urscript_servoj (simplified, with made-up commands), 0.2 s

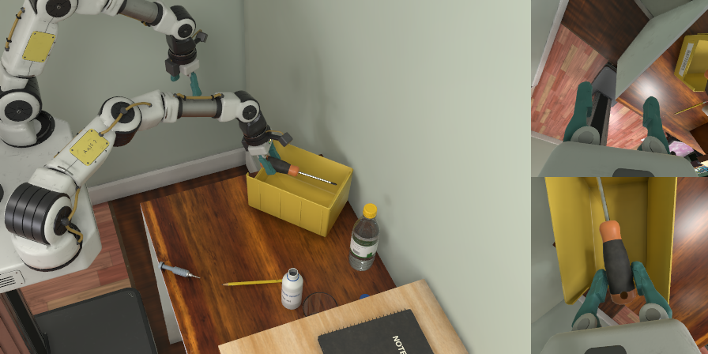R joints -50 85 -62 53 -129 -54 45, 619 6 130, 31 -23 -92, -58 -81 1, 31. L joints -1 22 -8 106 4 52 15, 461 221 264, 0 0 -100, 41 -91 0, 72. Torso joints 709. Camera 187 -1123 1488, 22 61 -76, 94 -34 0
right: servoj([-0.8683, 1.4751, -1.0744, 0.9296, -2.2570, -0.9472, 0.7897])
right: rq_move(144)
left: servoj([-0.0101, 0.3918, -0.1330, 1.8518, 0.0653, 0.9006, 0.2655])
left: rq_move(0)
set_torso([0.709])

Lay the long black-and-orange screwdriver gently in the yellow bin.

right: servoj([-0.8203, 1.5904, -1.0595, 0.8267, -2.2346, -0.8985, 0.8409])
right: rq_move(255)
